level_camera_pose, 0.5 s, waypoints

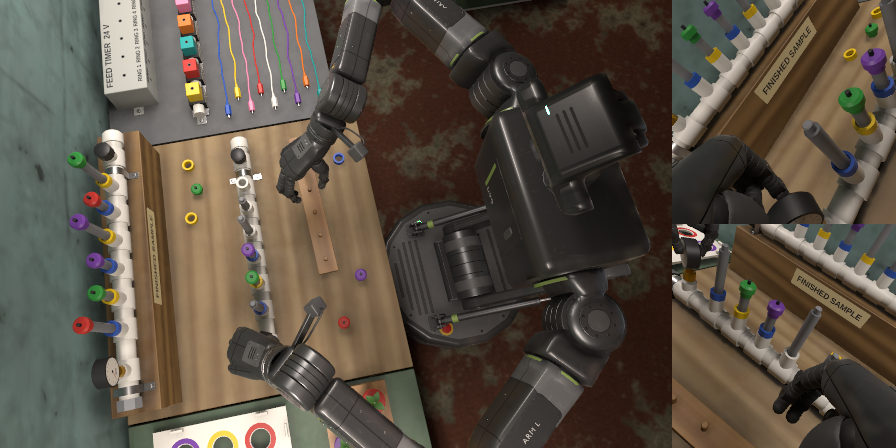R -54 880 327, 11 97 -22, -90 0 -43, 42, tips 15 18 124, 24 75 125, 6 75 125, -10 40 66, -21 39 59. L -137 867 15, 0 100 0, 95 0 -32, 10, tips 17 -29 124, 15 -62 126, 7 -45 63, -10 -42 56, -22 -42 51. Base. Camera 991, 0 96 28, 100 0 0
R486720332511597478410500457042t500500500i500500500m500500500r500500500l500500500 L466717254500600500595500468010t500500500i500500500m500500500r500500500l500500500 B500500500

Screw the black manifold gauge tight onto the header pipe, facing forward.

Ri500499500r500500499l499500499 L466717254500600500594500467023t498511500i500488500m500502504r500502502l500502504
